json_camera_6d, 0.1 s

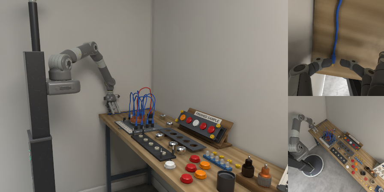R -314 149 2114, 0 98 19, 57 15 -81, 21, tips 0 -23 158, 30 125 157, 0 21 160, -30 125 157. Base. Camera 558, 1 -98 -18
{"arm": {"position": [-0.314, 0.149, 2.114], "rotation": [0.823, -0.107, 0.559, 0.569, 0.155, -0.808], "gripper": 0.021, "thumb": [0.000, -0.023, 0.158], "index": [0.030, 0.125, 0.157], "middle": [0.000, 0.021, 0.160], "ring": [-0.030, 0.125, 0.157]}, "base": [0.000, 0.000, 0.000]}

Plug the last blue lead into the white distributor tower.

{"arm": {"position": [-0.317, 0.169, 2.121], "rotation": [0.822, -0.102, 0.560, 0.569, 0.156, -0.807], "gripper": 0.020, "thumb": [0.000, -0.023, 0.157], "index": [0.030, 0.125, 0.157], "middle": [0.000, 0.021, 0.160], "ring": [-0.030, 0.124, 0.157]}, "base": [0.000, 0.000, 0.000]}
